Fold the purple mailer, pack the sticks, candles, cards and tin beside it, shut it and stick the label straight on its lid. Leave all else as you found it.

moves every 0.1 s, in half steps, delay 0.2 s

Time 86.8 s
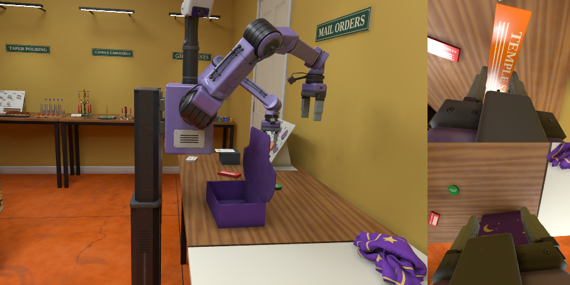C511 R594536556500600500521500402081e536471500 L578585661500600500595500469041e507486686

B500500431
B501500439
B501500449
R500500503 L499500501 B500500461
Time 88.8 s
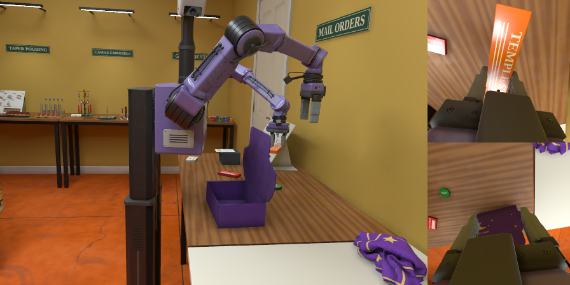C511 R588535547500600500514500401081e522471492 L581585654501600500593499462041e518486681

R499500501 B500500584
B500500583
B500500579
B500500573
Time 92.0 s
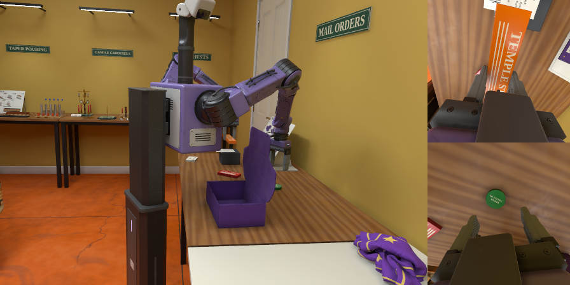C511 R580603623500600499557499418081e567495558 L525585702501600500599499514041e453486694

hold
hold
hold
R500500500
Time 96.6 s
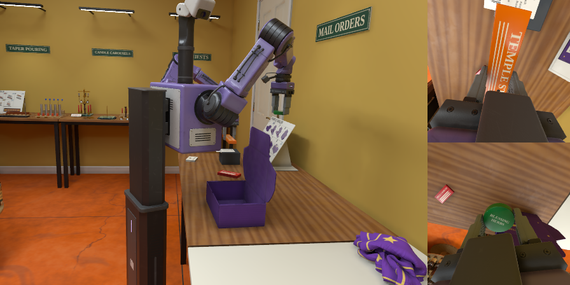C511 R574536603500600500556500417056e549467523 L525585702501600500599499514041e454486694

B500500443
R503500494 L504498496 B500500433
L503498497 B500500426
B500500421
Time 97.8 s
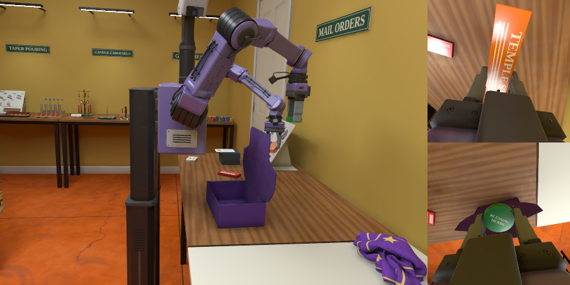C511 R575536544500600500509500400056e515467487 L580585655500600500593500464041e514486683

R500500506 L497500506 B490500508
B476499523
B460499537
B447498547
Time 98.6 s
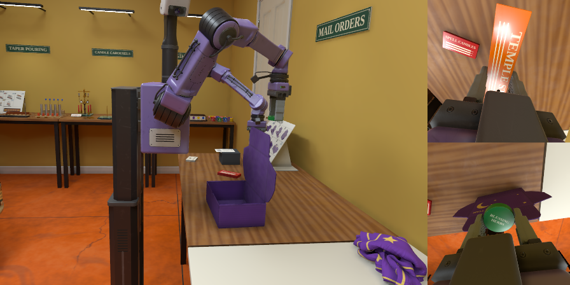C511 R556536554500600500517500402056e501467491 L552585664500600500596500472041e484486686

L506502497 B458498537
B473499523
B488500509
R510504498 L510504498
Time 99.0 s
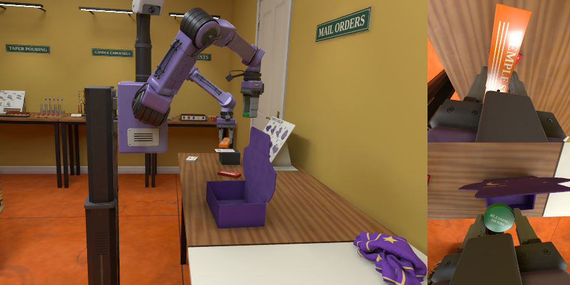C511 R535535565500600500530500405056e490467496 L516584675501600500599499485041e446486687

hold
hold
hold
hold
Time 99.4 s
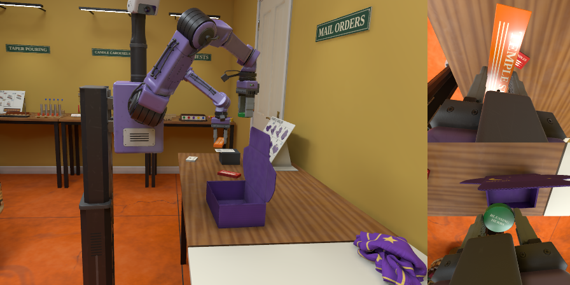C511 R534536566500600500532500405056e488467496 L513585675500600500599500486041e442486686

hold
hold
hold
hold
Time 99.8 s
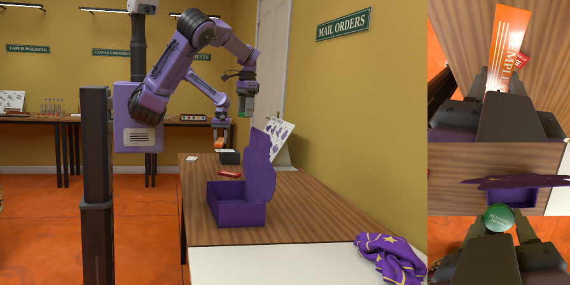C511 R532535566500600500532500405056e488467496 L512585675501600500599499487041e442486686

hold
R501498493 L497498492500504500500
R518498460 L491502448500522500500
R538500421 L485504396500544500500e515488484
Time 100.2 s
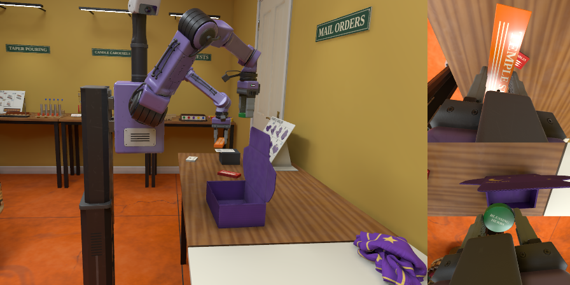C511 R533536566500600500532500405056e488467496 L513585675501600500599500487041e442486686

R553500388 L477506355500560500500e525484477
R558500374 L470504338500568500500e533484471
R557500372 L466506337500572500500e543486466
R557498378 L466508340500574500500e552488459
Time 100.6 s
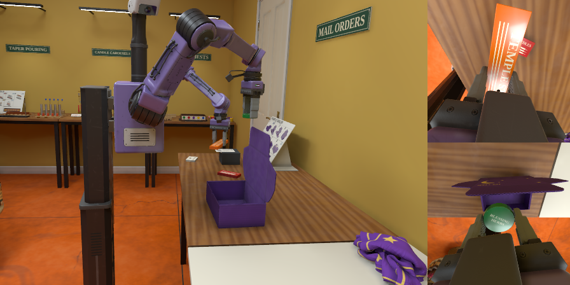C511 R538536556500600500532500405056e488469489 L510586662501600500595500468041e444484684

R557498381 L466510343497574500500e561492453
R557500383 L466510343497576500500e566496444
R548500399 L471510341497578500500e573502437
R536500424 L473512341499580501500e578510428
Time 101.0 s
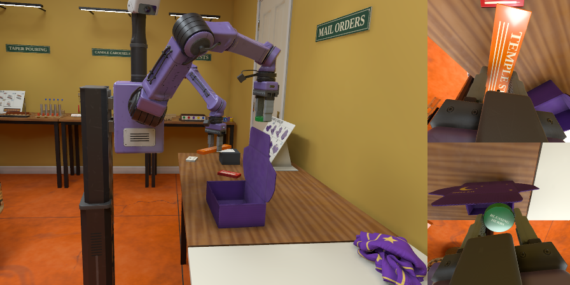C511 R547535535500600501532501405056e487474477 L505587635501600501573500431041e452481677

R520498458 L480512342499582501500e582518421
L486514348499582501500e582526415
R501498499 L496514352497582500500e579536415
L508516357497582500500e575544414
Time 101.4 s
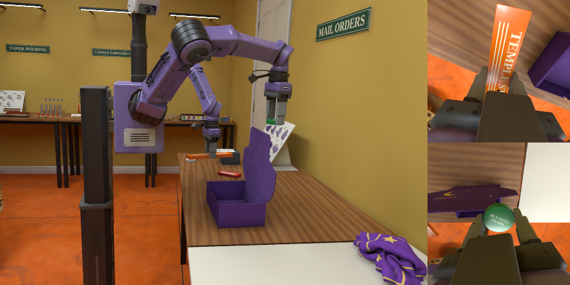C511 R554536520500600500532501405056e486479471 L500589608500600501535501406041e465482664

L522516359497582500500e571556413
L535518363499582499500e565564410
L551518367499582499500e559574410
L566518373499582499500e552584409
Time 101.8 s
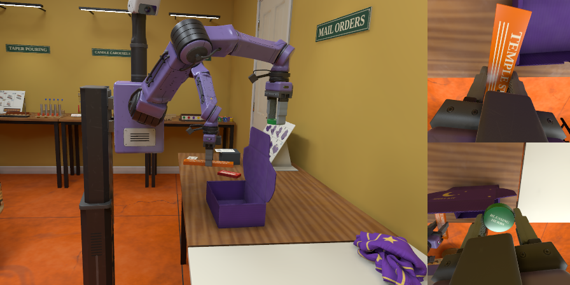C511 R554535520500600500532500405056e486478471 L500591584500600500487500401041e478489649

L586520378499580499500e545594408
L599520388499576499500e534598405
L592518411499562499500
L571512435499546499500
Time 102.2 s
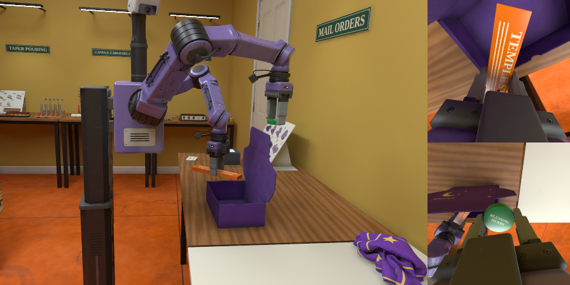C511 R554535520500600500532500405056e486479471 L509595562499600501443500418041e487502634

L543506466
L521502487499512499500
hold
hold
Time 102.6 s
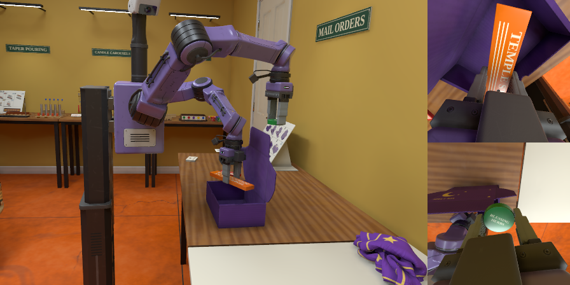C511 R554536520500600500532500405056e486479471 L522597549499600500421500439041e489514621

hold
hold
hold
L510534498
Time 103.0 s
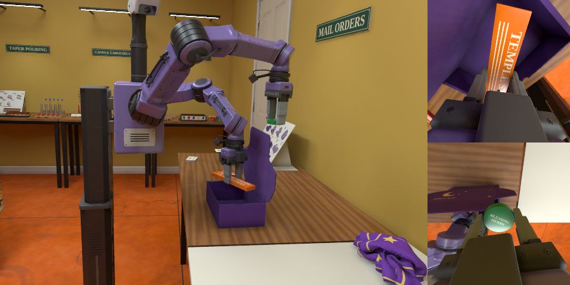C511 R554535520500600500532500405056e486479471 L523597549500600500420500440041e489515621

L515570498500498497500
L515600498e505566477
L510608498e504574481
L504602498e501584487
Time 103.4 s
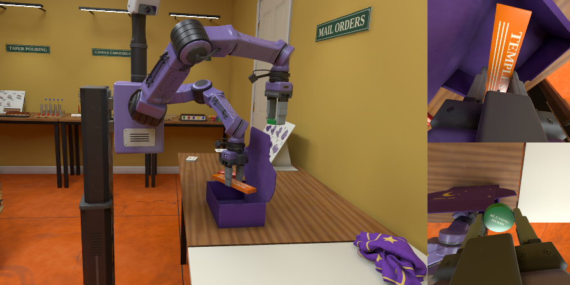C511 R554535520500600500532500405056e486479471 L524602549500600500420500440041e490518619

L500594500e498580487
L499570501e497560492
L497548500e497546494
hold
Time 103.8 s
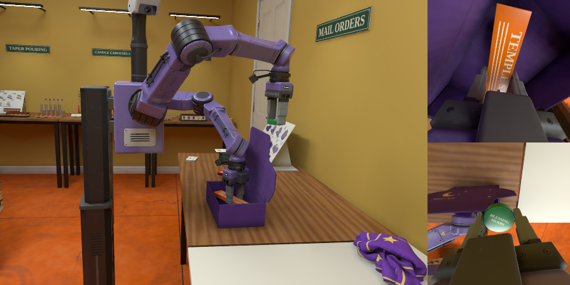C511 R554535520500600500532500405056e486479471 L525619548500600500420500440041e490531617

L500510500
hold
hold
hold
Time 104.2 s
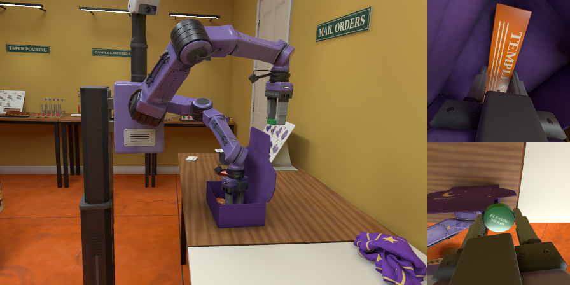C511 R554535520500600500532500405056e486479471 L525625548501600500420501440041e489536616

L497498500501502501521
L494490500
L491446497500502503500
L487398496e509436522
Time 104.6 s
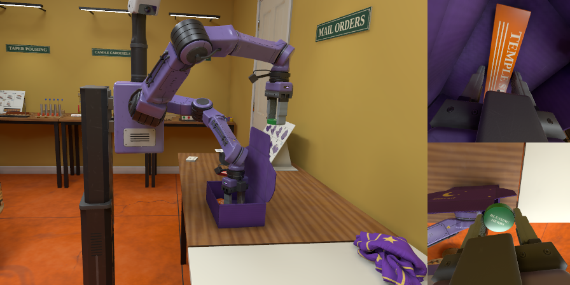C511 R554535520500600500532500405056e486479471 L525625548500600500420501440062e489536616

L479364502e508410535
L469360518500498500500e505404551
L461388559500496500500e501414583
L457420602501492501500e494424612
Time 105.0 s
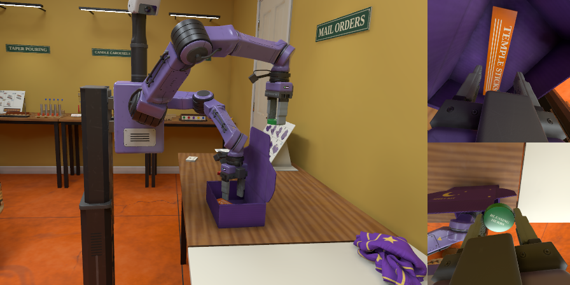C511 R554536520500600500532500405056e486479471 L523609548500600500420500441062e490528619

L456448634501490501500e483438638
L461464650501488501516e472448641
L466474654501486501500e461462641
L471484657500486503500
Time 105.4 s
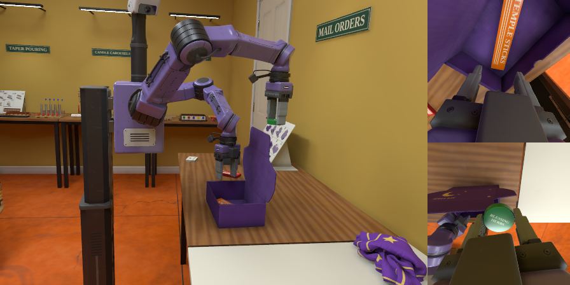C511 R554535520500600500532500405056e486479471 L516596564501600500422500437062e490514636

L480494656500484503500
L490504657501484501500e433492624
L501516657501482501500e432508614
L510526657501482501500e430520604
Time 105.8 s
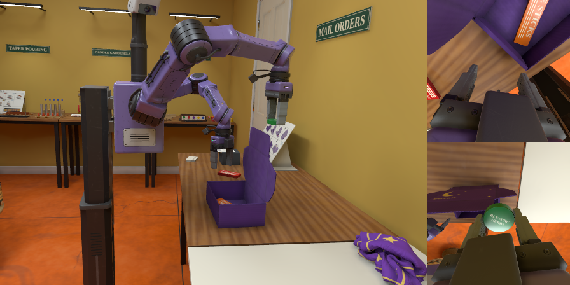C511 R554535520500600500532500405056e486479471 L512593594500600500429500430078e480508665

L519534655501482501500e431526591
L526538653501482501500e433528577
L531538652501482501500e440534564
L533538652501484501500e444534554
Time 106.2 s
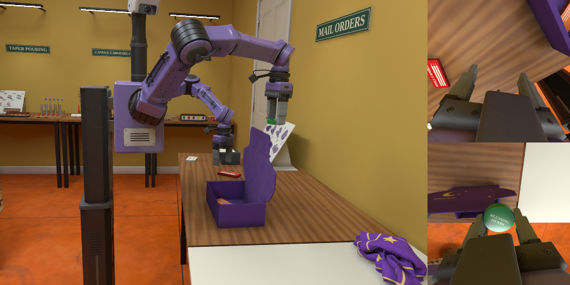C511 R554535520500600500532500405056e486478471 L515597616500600500435500424078e471510678

L533536652503484500500e445528547
L533532652501486499500e450526538
R500500500 L531526652501486499500e457524531
L529520648500488500500e463520525
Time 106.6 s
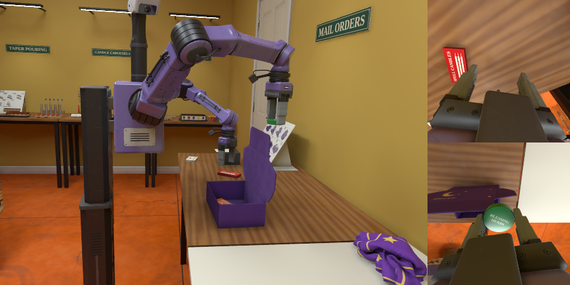C511 R554536520500600500532500405056e486479471 L521604645500600500444500417078e459517691

L523516622500490500500e472516518
L516510591501492499500e481512512
L509504549e492510506
L505500521503498500500
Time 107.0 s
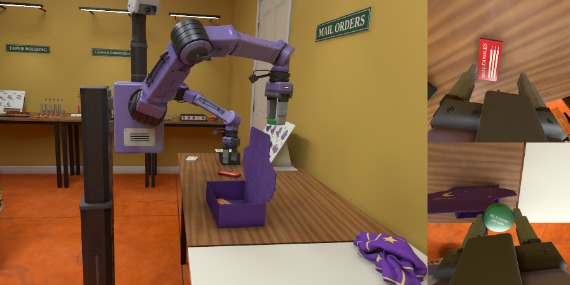C511 R554535520500600500532500405056e486479471 L526607665499600499449499414078e454519694

hold
hold
hold
L497532500500498500500
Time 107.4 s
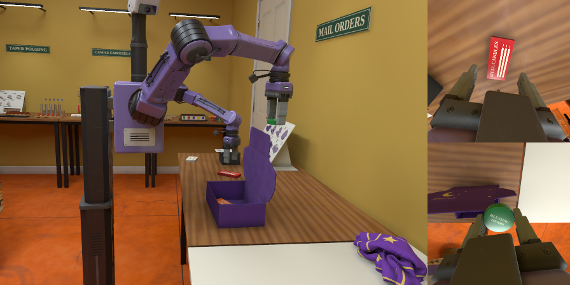C511 R554536520500600500532500405056e486479471 L527607670500600500450500413078e453521695

L494562497499496499496
L493590499
L496592499499498499496
L497574500e515532492
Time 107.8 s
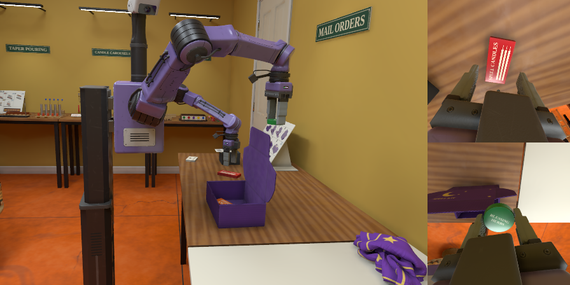C511 R554535520500600500532500405056e486479471 L526613669500600500451500413074e454522694

L499550499501498499496e510526493
L499526499
L500512500501500499496
L500506500
